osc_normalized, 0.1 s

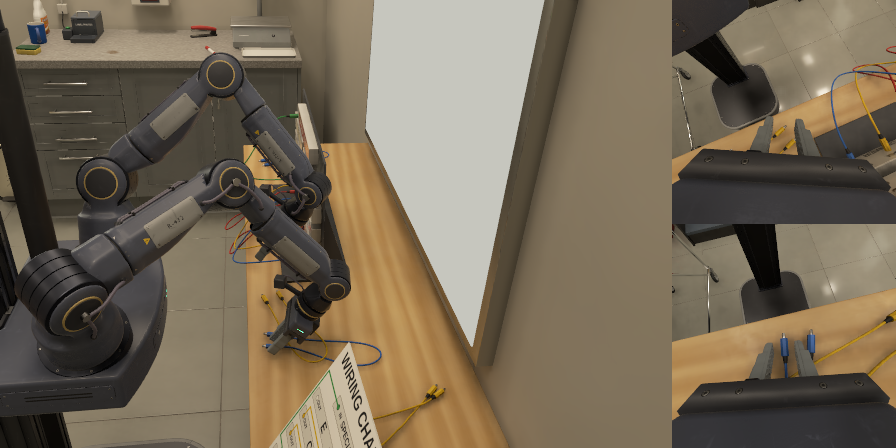R 411 6 18, -57 9 -82, 16 99 0, 30. L 397 196 141, -50 19 -84, 46 88 -7, 30. Base. Camera 368 -1028 950, 14 85 -51, 99 -14 4

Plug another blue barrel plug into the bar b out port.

[0.000, -0.002, -0.007, 0.000, 0.000, 0.000, 1.00, 0.000, 0.000, 0.000, 0.000, 0.000, 0.000, 0.45, 0.000, 0.000, 0.000]
